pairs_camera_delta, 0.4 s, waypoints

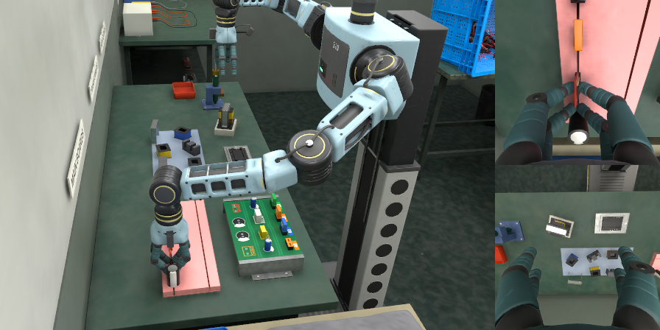R -74 -330 1582, -4 85 52, 19 52 -83, 112, tips 19 -66 131, 19 66 131, -19 66 131, -19 -66 131. L -178 231 1117, -4 85 52, 98 -6 17, 0, tips 19 8 131, 19 -9 131, -19 -9 131, -19 6 131. Base. Camera 826, 4 -85 -52

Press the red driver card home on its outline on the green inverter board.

R: position x=+0 y=+0 z=+0 rotation rx=+0.0 ry=+0.0 rz=+0.1 | L: position x=+2 y=-16 z=-9 grip=-1 thumb thumb_x=+0 thumb_y=-15 thumb_z=-8 index index_x=+0 index_y=+23 index_z=-12 middle middle_x=+0 middle_y=+22 middle_z=-13 ring ring_x=+0 ring_y=-23 ring_z=-14 | base forward=+0 left=+0 turn_left=+0.0
